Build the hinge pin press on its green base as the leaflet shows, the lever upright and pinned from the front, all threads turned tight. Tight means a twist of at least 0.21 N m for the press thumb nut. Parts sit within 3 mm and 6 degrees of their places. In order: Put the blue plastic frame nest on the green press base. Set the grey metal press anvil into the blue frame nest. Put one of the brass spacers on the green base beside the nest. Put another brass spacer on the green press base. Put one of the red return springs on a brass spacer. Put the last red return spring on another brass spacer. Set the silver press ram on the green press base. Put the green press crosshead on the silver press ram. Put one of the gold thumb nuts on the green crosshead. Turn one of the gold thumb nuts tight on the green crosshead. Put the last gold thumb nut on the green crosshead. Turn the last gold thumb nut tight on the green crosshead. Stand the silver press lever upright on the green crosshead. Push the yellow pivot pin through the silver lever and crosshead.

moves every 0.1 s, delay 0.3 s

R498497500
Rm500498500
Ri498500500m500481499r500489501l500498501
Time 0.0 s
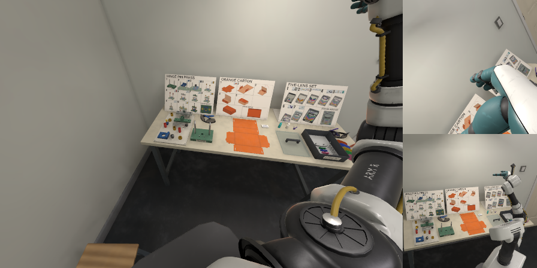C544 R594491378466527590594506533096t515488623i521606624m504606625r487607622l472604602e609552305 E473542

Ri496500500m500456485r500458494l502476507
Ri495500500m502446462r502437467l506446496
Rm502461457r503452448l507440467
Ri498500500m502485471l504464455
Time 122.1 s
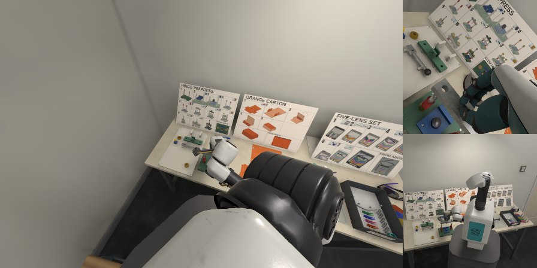C551 R519648345499600508493492599002t515538624i524554625m507555625r490543556l478541551e577621263 E459551

R498499501501502502500
R499500500501502502500
R499502500
R498504500
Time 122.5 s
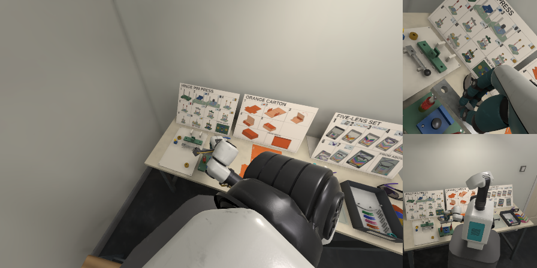C551 R519648345498600509494491599002t515538624i524553625m507555625r490543556l478541551e578621263 E459551

R498504500
R498504500
R498504500
R498504500
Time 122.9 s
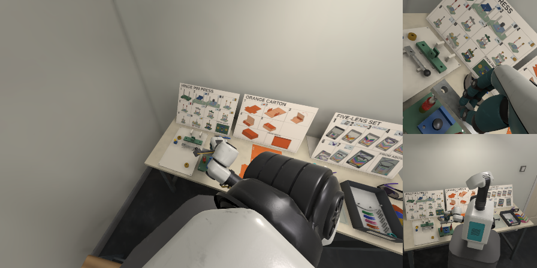C551 R519649346497600509496491599002t515538624i524553625m507555625r490543556l478541551e578621262 E459551

R498503500
R498503500
R498504500
R498504500
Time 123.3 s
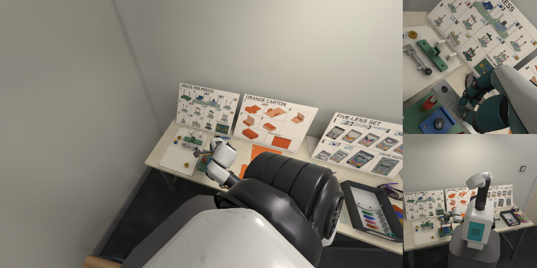C551 R519652346497600509496491599002t515538624i524553625m507555625r490543556l478541551e577621261 E459551

R499504499
R499504499t502520492
R498504500
R498504500
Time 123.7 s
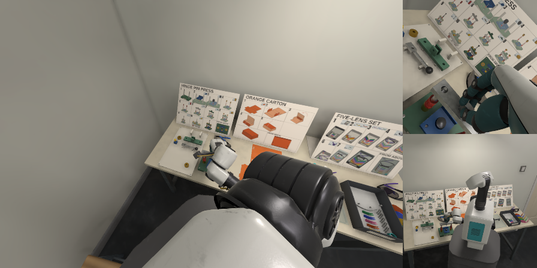C551 R519654346497600509496490599002t515538624i524553625m507555625r490543556l478541551e576622260 E459551

R498503500
R499502500
hold
hold
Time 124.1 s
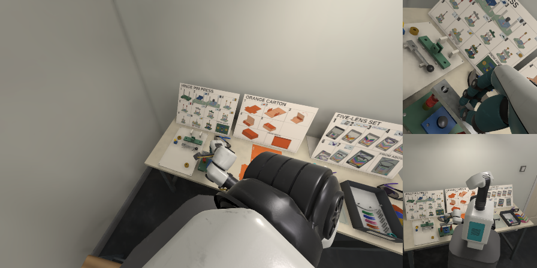C551 R519656346497600509496491599002t515538624i524553625m507555625r490543556l478541551e576622259 E459551

R498499500
hold
R498500500
R498506499
R498512499
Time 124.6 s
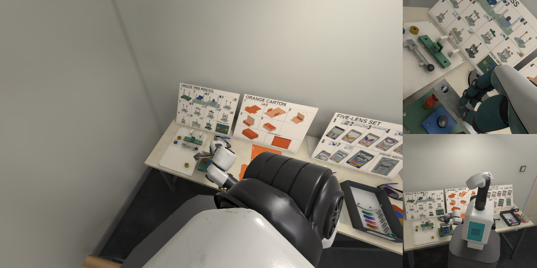C551 R519657346497600509496491599002t515538624i524553625m507555625r490543556l478541551e576622258 E459551

R498513499
R499510500
hold
R499500500499500499500
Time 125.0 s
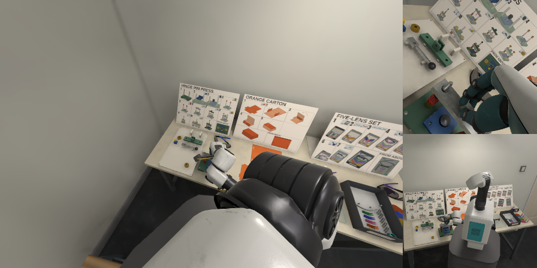C551 R519660346497600509496491599002t515538624i524553625m507555625r490543556l478541551e575622257 E459551

hold
hold
R498500500t501515494i497492496m499492496
Rt500505499i499497499m500497499
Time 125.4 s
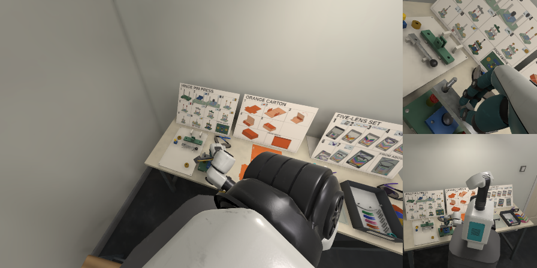C551 R519663346498600509496491599002t515538624i524553625m507555625r490543556l478541551e574623256 E459551

Rt500499500i500501500m500501500
Rt500497500i501503500m500503500
Rt500495500i500505500m500505500
Rt500492500i500510500m500507500r500498504l500500503
Rt500495500i499509500r500499503l500499503
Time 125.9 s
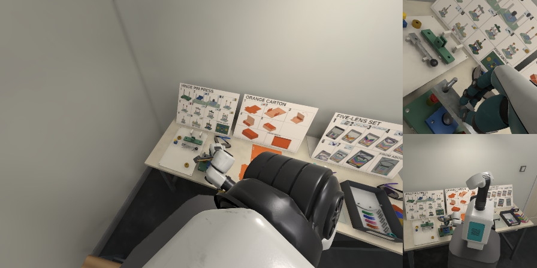C551 R519663346498600509496491600005t515536624i524555625m507557625r490543556l478541551e573623256 E459551

Ri499505500m499502500r500498506l501498506
R499497500i500501500r500499504l501499503
R499491499i500499500r500500504l500500503
R498483500r500500502l500500502
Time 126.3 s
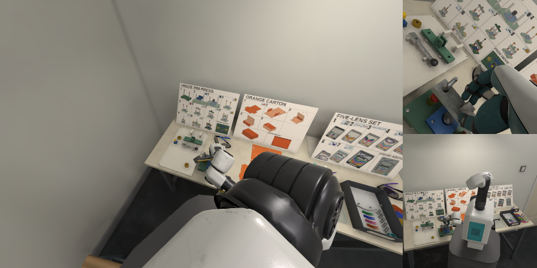C551 R519663346498600509496491600020t515529624i524564625m507564625r490542559l478541554e573623256 E459551

R493477507500502500500r500500502
R486474517499504500500t500499500i500502500m500502500r500500502
R478477529498506500500r500500502l501500501
R473483538498507500500t500496500i500504500m500504500r500499501
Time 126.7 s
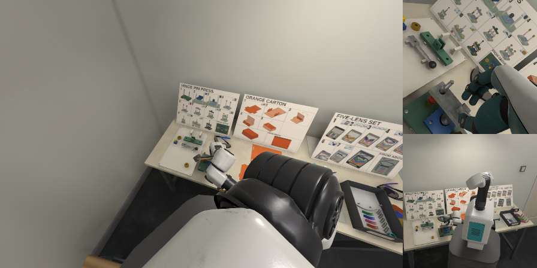C551 R519659346498600509496491600020t515529624i524564625m506564625r490541564l478540558e574623257 E459551

R471488542498508499500
R471493542498508499500t500496500i500504500m500504500
R471500541498508500500l500499501
R472507540499509500500t500496500i500504500m500504500
